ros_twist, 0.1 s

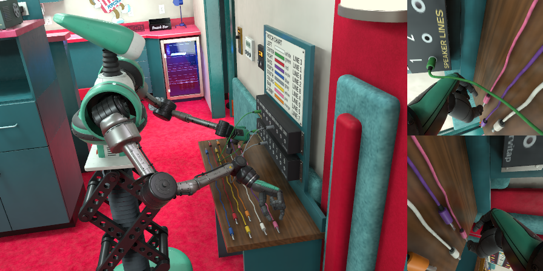R 533 -351 839, -1 -72 -69, 100 -1 -1, 12, tips 15 28 124, 15 66 125, 6 43 75, -10 41 66, -22 40 59. L 544 261 838, 1 72 -69, -100 1 0, 12, tips 15 -28 124, 15 -66 125, 7 -43 74, -10 -40 66, -22 -39 59. Base. Camera 217 -1347 1638, 8 91 -41, 99 -13 -8

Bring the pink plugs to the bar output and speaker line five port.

right_twist: {linear: {x: 0.000, y: 0.000, z: 0.000}, angular: {x: 0.00, y: 0.00, z: 0.00}}
right_gripper: {position: 0.012}
right_thumb: {thumb_x: 0.000, thumb_y: 0.000, thumb_z: 0.000}
right_index: {index_x: 0.000, index_y: 0.000, index_z: 0.000}
right_middle: {middle_x: 0.000, middle_y: 0.000, middle_z: 0.000}
right_ring: {ring_x: 0.000, ring_y: 0.000, ring_z: 0.000}
right_little: {little_x: 0.000, little_y: 0.000, little_z: 0.000}
left_twist: {linear: {x: 0.000, y: 0.000, z: 0.000}, angular: {x: 0.00, y: 0.00, z: 0.00}}
left_gripper: {position: 0.012}
left_thumb: {thumb_x: 0.000, thumb_y: 0.000, thumb_z: 0.000}
left_index: {index_x: 0.000, index_y: 0.000, index_z: 0.000}
left_middle: {middle_x: 0.000, middle_y: 0.000, middle_z: 0.000}
left_ring: {ring_x: 0.000, ring_y: 0.000, ring_z: 0.000}
left_little: {little_x: 0.000, little_y: 0.000, little_z: 0.000}
cmd_vel: {linear: {x: 0.000, y: 0.000}, angular: {z: 0.00}}
